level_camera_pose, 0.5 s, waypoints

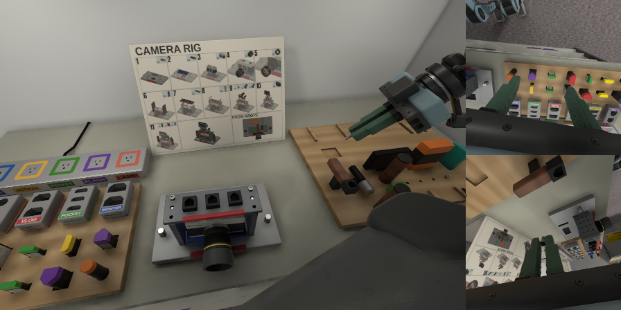R 263 267 321, -62 79 4, -11 -3 -99, 9. L -350 196 11, 0 100 0, -100 0 -3, 70. Base. Head -27 47. Camera 466, 0 73 69, 100 0 0
R566567330438579504489497401009 L413549253500600500400500497070 B500500500 E500500

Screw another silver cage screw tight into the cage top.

R532565330433573489543526414000 E496501
